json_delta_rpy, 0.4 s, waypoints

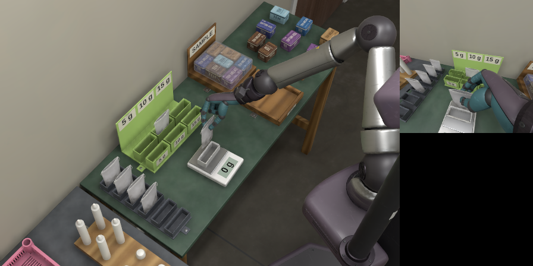R 535 242 177, -24 55 -80, 91 42 1, 6, tips 15 35 124, 24 55 126, 6 57 126, -9 40 61, -21 39 55. Base. Camera -320 757 1497, 51 -29 -81, -49 -87 0

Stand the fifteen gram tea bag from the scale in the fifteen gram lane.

{"arm": {"position": {"x": 97.0, "y": -7.4, "z": -4.9}, "rotation": {"roll": 0.6, "pitch": -0.6, "yaw": -2.0}, "grip": 0.00, "thumb": {"thumb_x": 0.9, "thumb_y": 6.6, "thumb_z": -2.5}, "index": {"index_x": -0.9, "index_y": -4.1, "index_z": -1.3}, "middle": {"middle_x": -0.3, "middle_y": -3.4, "middle_z": -1.3}, "ring": {"ring_x": -1.0, "ring_y": 1.0, "ring_z": -2.0}, "little": {"little_x": 0.0, "little_y": 1.0, "little_z": -2.0}}, "base": {"forward": -0.2, "left": 0.0, "turn_left": 0.0}}
